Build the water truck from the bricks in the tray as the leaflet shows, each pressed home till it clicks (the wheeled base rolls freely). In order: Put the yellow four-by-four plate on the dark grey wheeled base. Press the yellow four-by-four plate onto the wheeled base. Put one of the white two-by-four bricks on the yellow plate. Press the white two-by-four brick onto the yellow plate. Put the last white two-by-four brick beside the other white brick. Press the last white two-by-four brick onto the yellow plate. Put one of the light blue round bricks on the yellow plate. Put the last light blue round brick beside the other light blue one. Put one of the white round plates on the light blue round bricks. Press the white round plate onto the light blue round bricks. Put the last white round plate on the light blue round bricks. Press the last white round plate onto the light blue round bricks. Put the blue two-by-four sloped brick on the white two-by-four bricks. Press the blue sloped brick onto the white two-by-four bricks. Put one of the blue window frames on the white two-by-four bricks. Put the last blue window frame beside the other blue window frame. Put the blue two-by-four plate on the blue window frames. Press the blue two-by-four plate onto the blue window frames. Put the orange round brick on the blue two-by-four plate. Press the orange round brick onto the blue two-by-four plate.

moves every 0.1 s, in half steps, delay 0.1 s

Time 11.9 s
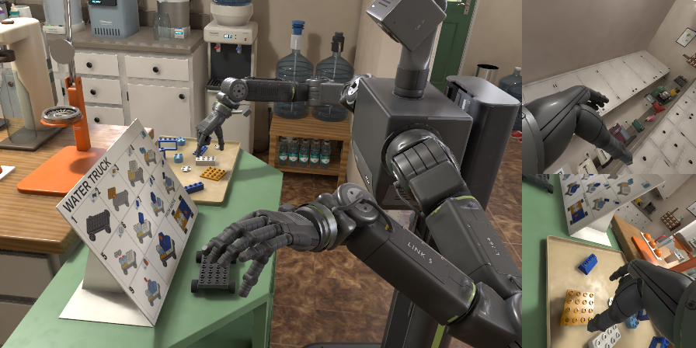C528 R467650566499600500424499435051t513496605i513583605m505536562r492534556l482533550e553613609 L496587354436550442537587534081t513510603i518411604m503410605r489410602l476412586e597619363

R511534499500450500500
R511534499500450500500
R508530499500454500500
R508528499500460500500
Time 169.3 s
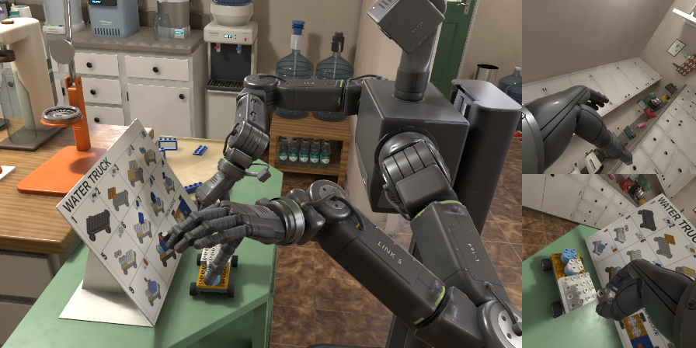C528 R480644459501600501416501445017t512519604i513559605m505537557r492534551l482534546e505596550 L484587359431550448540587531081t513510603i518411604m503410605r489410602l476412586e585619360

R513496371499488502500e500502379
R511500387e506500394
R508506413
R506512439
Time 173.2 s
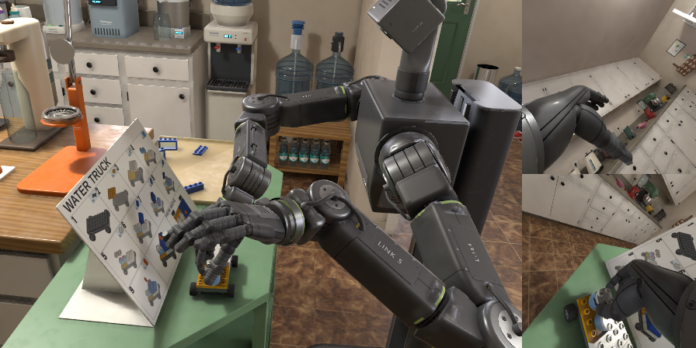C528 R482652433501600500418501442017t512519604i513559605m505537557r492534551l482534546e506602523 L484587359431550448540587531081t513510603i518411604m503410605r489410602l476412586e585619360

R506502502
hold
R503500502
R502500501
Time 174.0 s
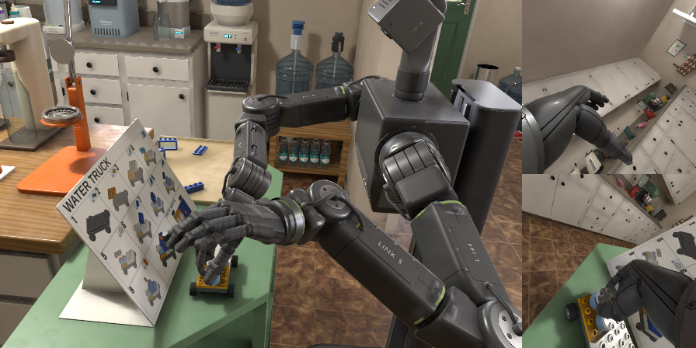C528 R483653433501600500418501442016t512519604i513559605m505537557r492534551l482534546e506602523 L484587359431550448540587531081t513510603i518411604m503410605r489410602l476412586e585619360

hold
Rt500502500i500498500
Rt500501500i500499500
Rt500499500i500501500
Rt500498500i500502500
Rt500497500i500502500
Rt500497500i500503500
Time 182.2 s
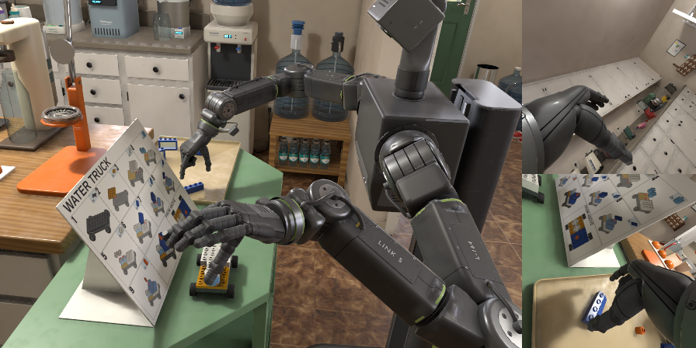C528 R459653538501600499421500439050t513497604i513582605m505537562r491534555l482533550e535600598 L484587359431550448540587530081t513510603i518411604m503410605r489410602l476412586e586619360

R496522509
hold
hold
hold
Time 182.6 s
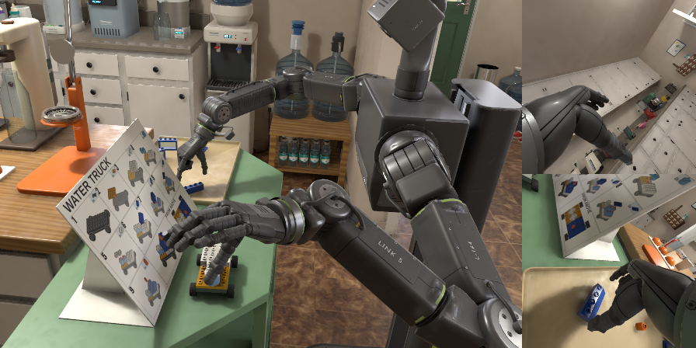C528 R457657540500600500421500439050t513497604i513582605m505537562r491534555l482533550e535602597 L484587359431550448540587530081t513510603i518411604m503410605r489410602l476412586e586619360

hold
hold
hold
R501500498
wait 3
R503508500
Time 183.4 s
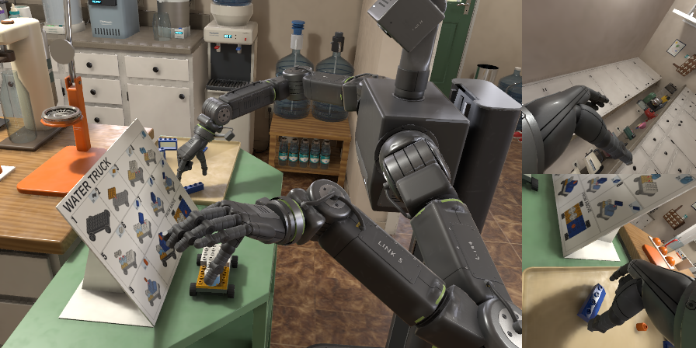C528 R457658540500600500421500439050t513497604i513582605m505537562r491534555l482533550e535602597 L484587359431550448540587531081t513510603i518411604m503410605r489410602l476412586e586619360

R503516500
R503528500
R502534501
R502534501
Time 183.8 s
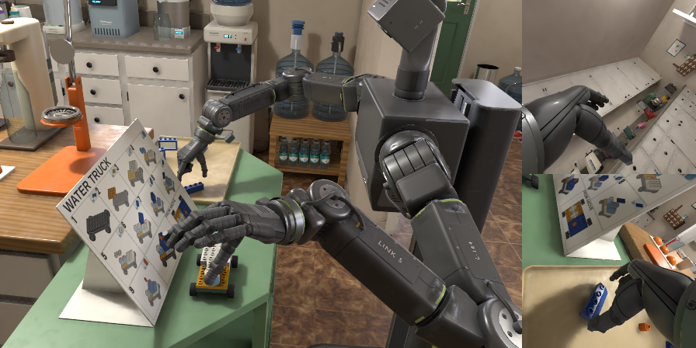C528 R457660540500600500421500439050t513497604i513582605m505537562r491534555l482533550e535603597 L484587359431550448540587531081t513510603i518411604m503410605r489410602l476412586e586619360

R502530501
R504524501
R503516500
hold
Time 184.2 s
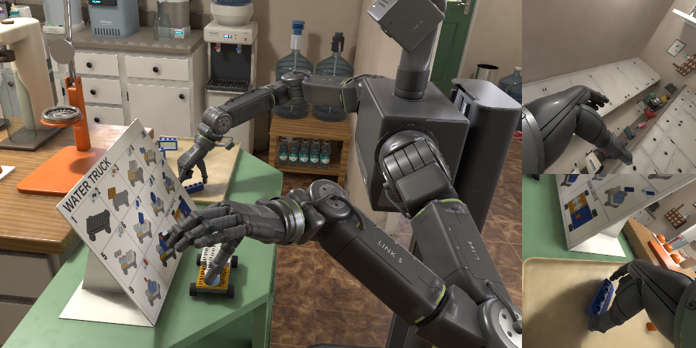C528 R457665540500600500421500439050t513497604i513582605m505537562r491534555l482533550e534605596 L484587359431550448540587530081t513510603i518411604m503410605r489410602l476412586e586619360

R502504501
hold
Rt500504500i500497500
Rt500510500i500491500
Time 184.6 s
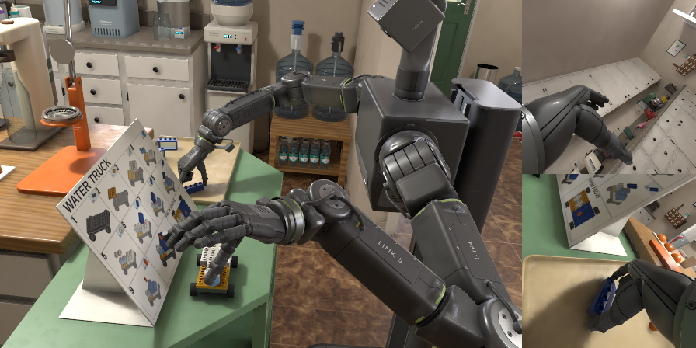C528 R457666540500600500421500439050t513497604i513582605m505537562r491534555l482533550e534606596 L484587359431550448540587531081t513510603i518411604m503410605r489410602l476412586e586619360

Rt500503501i500497501
Rt500503500i500498500m500500499r500500499l500500499
Rt500502500i500497500
hold
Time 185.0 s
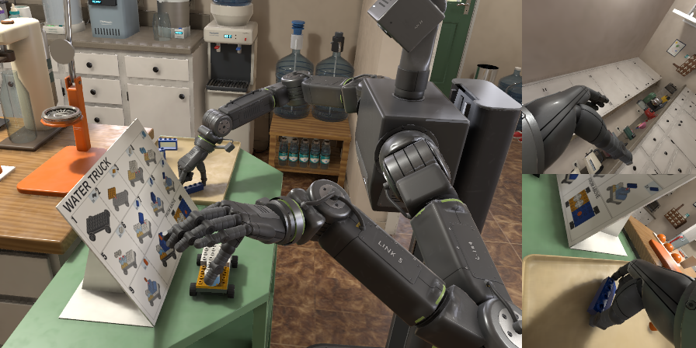C528 R457666540500600500421500439042t513502605i513577606m505537562r491534555l482533550e534606596 L484587359431550448540587531081t513510603i518411604m503410605r489410602l476412586e586619360

hold
Ri500498500m500500499r500500499
Rl501500499
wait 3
R503494500
R503488500
R502480501
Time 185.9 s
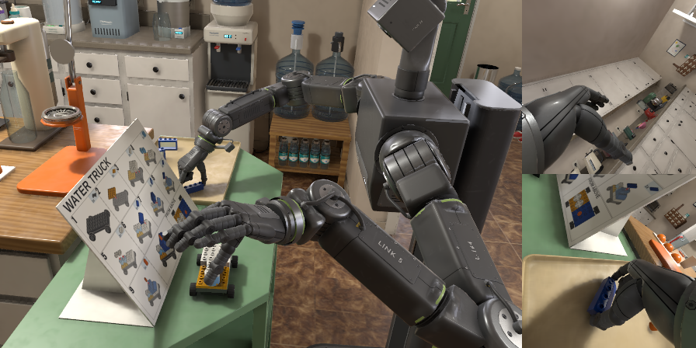C528 R457666540500600500421500439042t513502604i513576605m505537560r491534554l482533548e534606596 L484587359431550448540587531081t513510603i518411604m503410605r489410602l476412586e586619360

R502476501
R502468501
R502464501
R502464501
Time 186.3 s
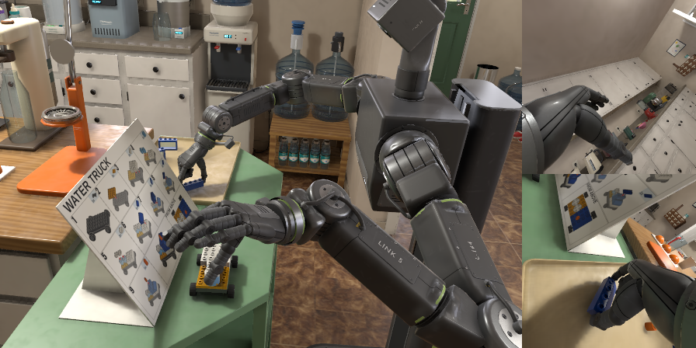C528 R457664540500600500421500439042t513502604i513576605m505537560r491534554l482533548e535605597 L484587359431550448540587531081t513510603i518411604m503410605r489410602l476412586e586619360

R503468500
R503476500
R502484501
R502490501
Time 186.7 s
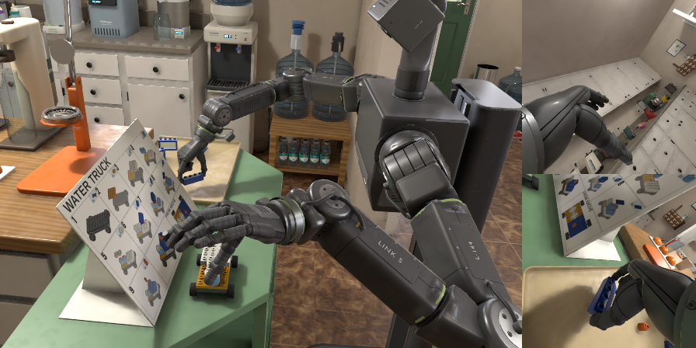C528 R457658540500600500421500439042t513502604i513576605m505537560r491534554l482533548e535603597 L484587359431550448540587531081t513510603i518411604m503410605r489410602l476412586e586619360

hold
hold
hold
R505486496
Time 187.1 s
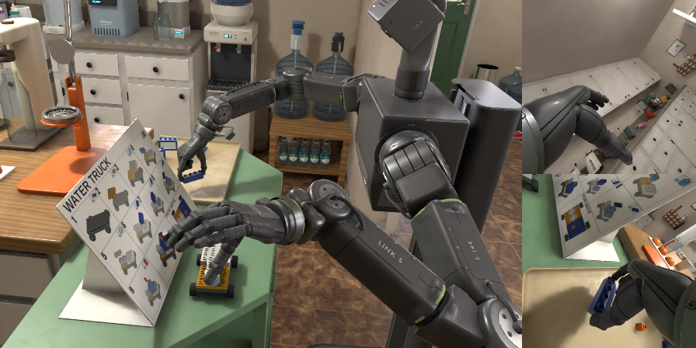C528 R457657540500600500421500439042t513502604i513576605m505537560r491534554l482533548e535603597 L484587359431550448540587530081t513510603i518411604m503410605r489410602l476412586e586619360

R512472491500502500500
R535466474500508500500e510482510
R558468454500516500500e510480510
R573476428500524500500
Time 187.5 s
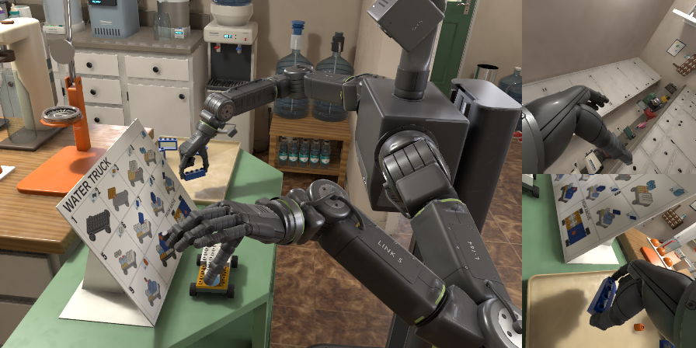C528 R459653538500600500419500441042t513502604i513576605m505537560r491534554l482533548e536601598 L484587359431550448540587530081t513510603i518411604m503410605r489410602l476412586e586619360

R580482405500528500500
R572484386500530500500
R562484373500532500500
R546484364500534500500
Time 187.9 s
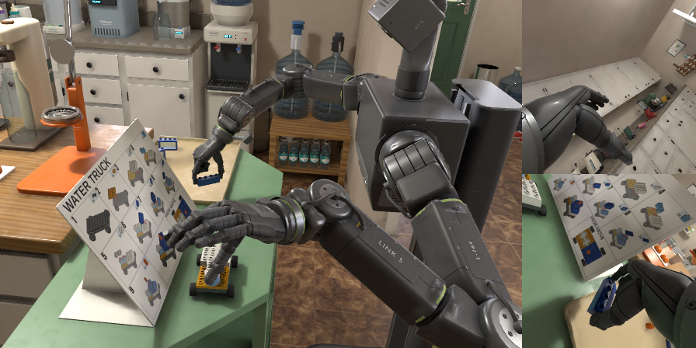C528 R471650523500600501411501454042t513502604i513576605m505537560r491534554l482533548e534600597 L484587359431550448540587531081t513510603i518411604m503410605r489410602l476412586e586619360

R537484360500534500500e405500400
R530484359499532502500e402472385
R527484357499532502500e403442367
R525484358500532500500e410424351
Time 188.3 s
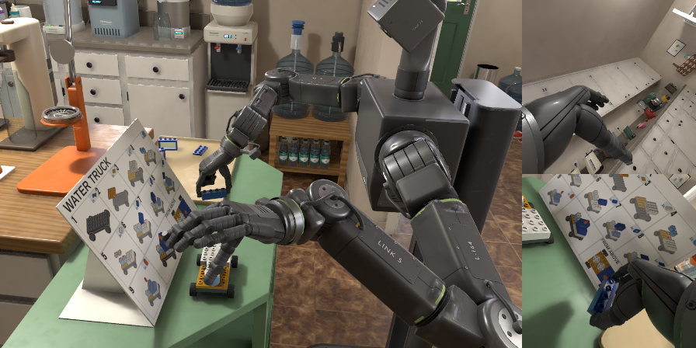C528 R477648500501600501404501471042t513502604i513576605m505537560r491534554l482533548e520601583 L484587359431550448540587531081t513510603i518411604m503410605r489410602l476412586e586619360

R524482360500532500500e426414337
R524484360500532500500e444410323
R523486361500532500500e465410319
R522488373500530503500e484418327
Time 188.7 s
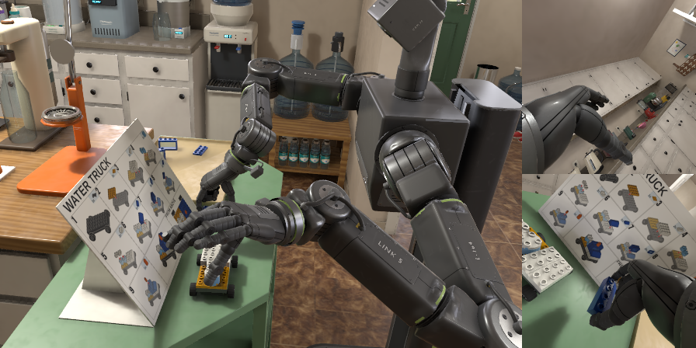C528 R480646477501600501401501488042t513502604i513576605m505537560r491534554l482533548e507588558 L484587359431550448540587531081t513510603i518411604m503410605r489410602l476412586e586619360

R520492389500526503500e498446352
R516500414e502484393
R512508439
R507512465
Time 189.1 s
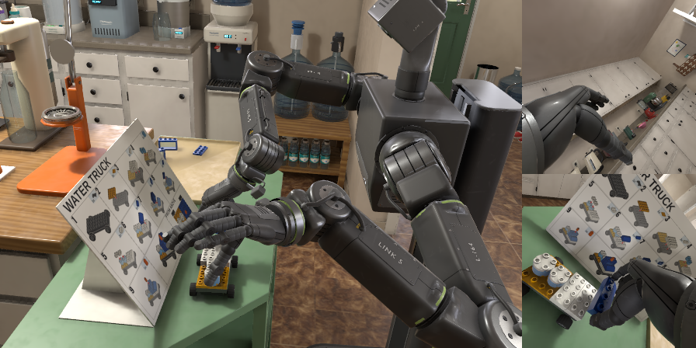C528 R482645461501600501400501501042t513502604i513576605m505537560r491534554l482533548e505578534 L484587359431550448540587531081t513510603i518411604m503410605r489410602l476412586e586619360

R505512484
hold
hold
hold
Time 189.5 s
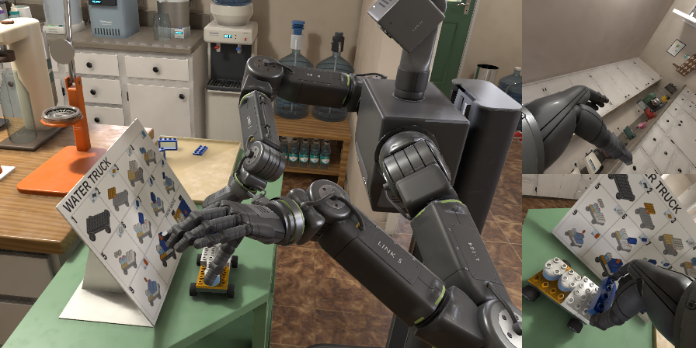C528 R483647456501600501400500502042t513502604i513576605m505537560r491534554l482533548e505580529 L484587359431550448540587531081t513510603i518411604m503410605r489410602l476412586e586619360

hold
R502504501
R502510501
R502518501
R503522502e497526498
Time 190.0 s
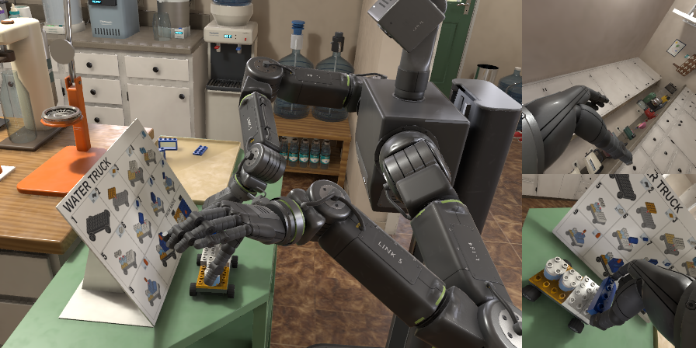C528 R483648456500600501400500502042t513502604i513576605m505537560r491534554l482533548e505581528 L484587359431550448540587531081t513510603i518411604m503410605r489410602l476412586e586619360

R503522502
R503520502
R502514501
hold
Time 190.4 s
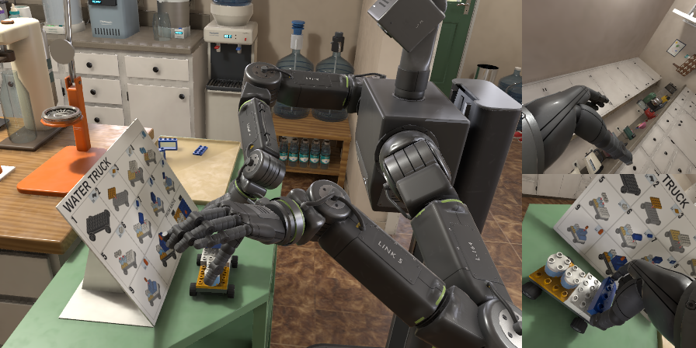C528 R483652456500600501400500502042t513502604i513576605m505537560r491534554l482533548e505584528 L484587359431550448540587531081t513510603i518411604m503410605r489410602l476412586e586619360

hold
R503500502
hold
hold
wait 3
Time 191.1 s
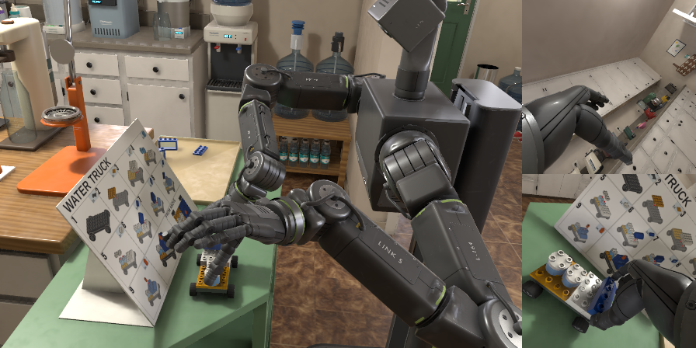C528 R483653456500600501400500502042t513502604i513576605m505537560r491534554l482533548e505585528 L484587359431550448540587531081t513510603i518411604m503410605r489410602l476412586e586619360

R500500503
R499502504
R499504504
R500506503
hold
R504504501
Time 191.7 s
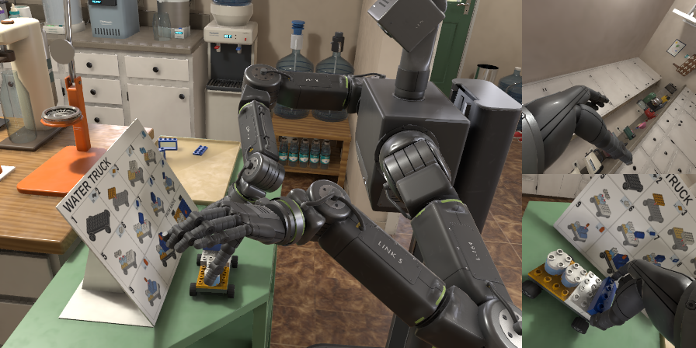C528 R483653456500600501400500502042t513502604i513576605m505537560r491534554l482533548e505586528 L484587359431550448540587531081t513510603i518411604m503410605r489410602l476412586e586619360

hold
R503502502t499503500
Rt499502500
hold
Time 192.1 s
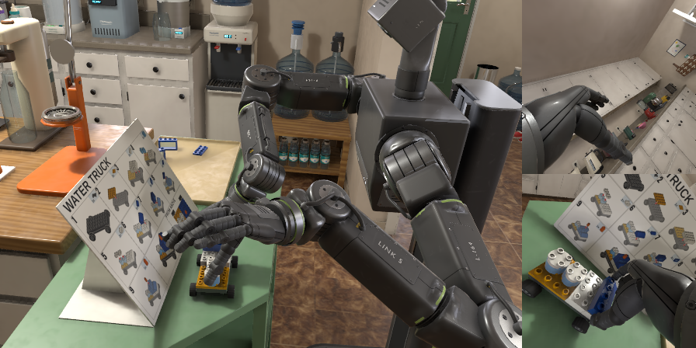C528 R483654456500600501400500502041t513503604i513577605m505537560r491534554l482533548e505586528 L484587359431550448540587531081t513510603i518411604m503410605r489410602l476412586e586619360

hold
hold
hold
R502500504
hold
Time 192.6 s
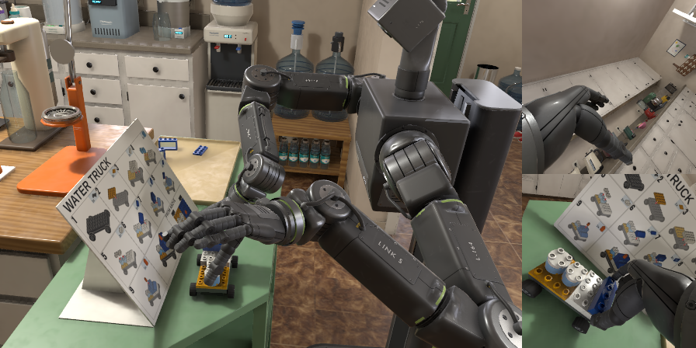C528 R483654456500600501400500502041t513503604i512577605m505537560r491534554l482533548e505586528 L484587359431550448540587531081t513510603i518411604m503410605r489410602l476412586e586619360

hold
hold
hold
hold
